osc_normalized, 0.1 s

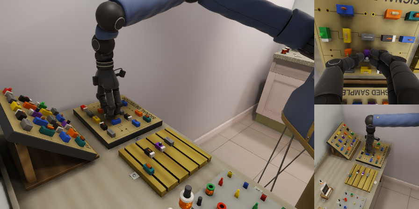R 889 -39 834, -3 2 -100, -72 69 4, 14, tips 0 -18 175, 15 18 178, -15 19 177. Base. Camera 667 664 1261, 4 -88 -47, -99 -8 7

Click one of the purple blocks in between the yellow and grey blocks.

[-0.004, 0.006, 0.049, 0.000, 0.000, 0.000, 0.82, 0.000, 0.000, 0.000, 0.000, 0.000, 0.000, 0.000, 0.000, 0.000, 0.000, 0.000, 0.000]
